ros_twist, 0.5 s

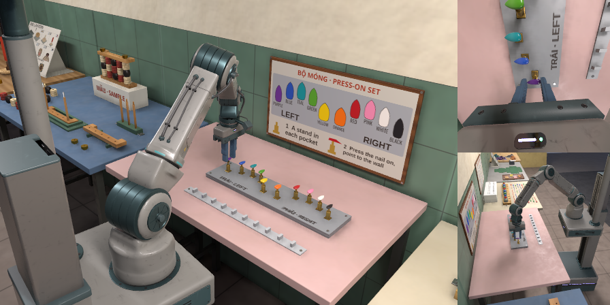R 559 307 893, 0 0 -100, -99 -16 0, 28. Base. Camera -279 -731 1581, 56 69 -45, 78 -63 1

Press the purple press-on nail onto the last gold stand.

twist: {linear: {x: -0.001, y: -0.001, z: -0.029}, angular: {x: 0.00, y: 0.00, z: -0.04}}
gripper: {position: 0.000}
cmd_vel: {linear: {x: 0.000, y: 0.000}, angular: {z: 0.000}}
